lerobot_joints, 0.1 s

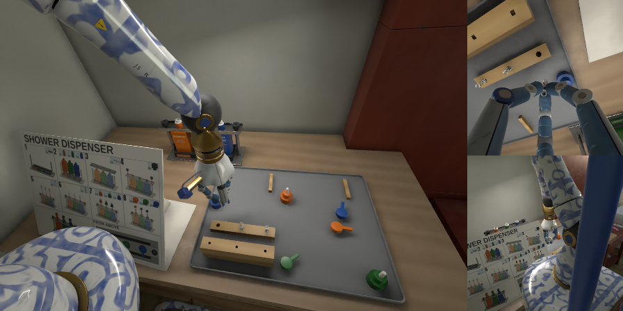R joints 2 36 -32 124 37 30 -97, 385 -184 90, -1 0 -100, 82 58 -1, 5, tips 0 -12 147, 8 5 147, -9 5 146. Torso joints 574. Base. Camera 77 -324 538, 71 21 -68, 20 -98 -9
{"j1.pos": 2.0, "j2.pos": 36.2, "j3.pos": -31.7, "j4.pos": 123.7, "j5.pos": 37.0, "j6.pos": 30.2, "j7.pos": -97.0, "grip.pos": 4, "thumb_x.pos": 0.0, "thumb_y.pos": -12.1, "thumb_z.pos": 146.9, "index_x.pos": 8.2, "index_y.pos": 4.8, "index_z.pos": 146.5, "middle_x.pos": -9.2, "middle_y.pos": 5.3, "middle_z.pos": 146.4, "t1.pos": 573.7, "forward.pos": 0.0, "left.pos": 0.0, "turn_left.pos": 0.0}

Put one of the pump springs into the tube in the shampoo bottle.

{"j1.pos": -3.7, "j2.pos": 39.2, "j3.pos": -35.7, "j4.pos": 112.5, "j5.pos": 34.3, "j6.pos": 39.6, "j7.pos": -88.4, "grip.pos": 0, "thumb_x.pos": 0.0, "thumb_y.pos": -10.0, "thumb_z.pos": 145.4, "index_x.pos": 4.6, "index_y.pos": 3.0, "index_z.pos": 144.5, "middle_x.pos": -5.4, "middle_y.pos": 3.6, "middle_z.pos": 144.4, "t1.pos": 573.6, "forward.pos": 0.0, "left.pos": 0.1, "turn_left.pos": 0.0}
